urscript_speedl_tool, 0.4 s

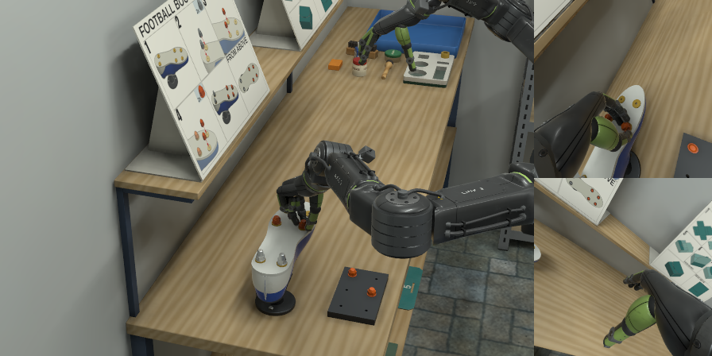R 273 712 1780, 0 100 0, -92 0 39, 96, tips 15 -12 123, 21 106 124, 4 106 125, -13 107 122, -28 104 102. L 75 933 1455, 0 100 -1, 56 -1 -83, 15, tips 15 -32 124, 24 -61 125, 5 -62 124, -10 -43 56, -22 -42 51. Base. Camera 1074, 0 49 87, 100 0 0

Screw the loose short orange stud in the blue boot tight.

speedl(in_tool([0.001, 0.000, 0.000, 0.00, 0.00, 0.00]), a=5) # right
rq_move(0) # right
set_thumb([0.000, 0.000, 0.000]) # right
set_index([0.000, 0.000, 0.000]) # right
set_middle([0.000, 0.000, 0.000]) # right
set_ring([0.000, 0.000, 0.000]) # right
set_little([0.000, 0.000, 0.000]) # right
speedl(in_tool([-0.002, -0.001, -0.001, 0.01, 0.00, -1.60]), a=5) # left
rq_move(208) # left
set_thumb([0.000, 0.002, 0.000]) # left
set_index([0.000, -0.006, 0.003]) # left
set_middle([0.001, -0.002, 0.003]) # left
set_ring([0.000, 0.006, 0.016]) # left
set_little([-0.002, 0.002, 0.011]) # left
set_base([0.000, 0.000, 0.000])
